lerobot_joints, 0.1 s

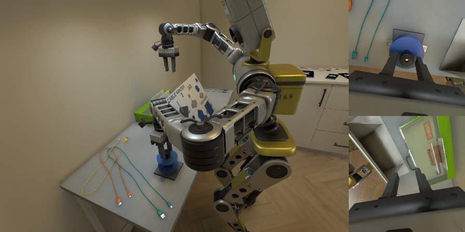R joints 131 38 -111 88 -59 97 -20, 451 -200 327, 0 0 -100, 91 -41 0, 40. L joints 94 61 -100 119 -92 83 41, 382 243 102, 1 0 -100, -29 -96 0, 43. Torso joints 383. Base. Camera 184 752 575, 24 -84 -49, -97 -22 -10
{"right_j1.pos": 130.5, "right_j2.pos": 38.4, "right_j3.pos": -110.7, "right_j4.pos": 88.2, "right_j5.pos": -59.3, "right_j6.pos": 97.2, "right_j7.pos": -19.9, "right_grip.pos": 36, "left_j1.pos": 93.8, "left_j2.pos": 61.2, "left_j3.pos": -99.7, "left_j4.pos": 118.9, "left_j5.pos": -91.7, "left_j6.pos": 83.3, "left_j7.pos": 40.8, "left_grip.pos": 39, "t1.pos": 382.6, "forward.pos": 0.0, "left.pos": 0.0, "turn_left.pos": 0.0}

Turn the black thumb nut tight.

{"right_j1.pos": 130.5, "right_j2.pos": 38.5, "right_j3.pos": -110.7, "right_j4.pos": 88.3, "right_j5.pos": -59.3, "right_j6.pos": 97.2, "right_j7.pos": -19.9, "right_grip.pos": 36, "left_j1.pos": 92.7, "left_j2.pos": 61.1, "left_j3.pos": -98.4, "left_j4.pos": 118.5, "left_j5.pos": -91.5, "left_j6.pos": 84.1, "left_j7.pos": 67.5, "left_grip.pos": 39, "t1.pos": 382.5, "forward.pos": 0.0, "left.pos": 0.0, "turn_left.pos": 0.0}
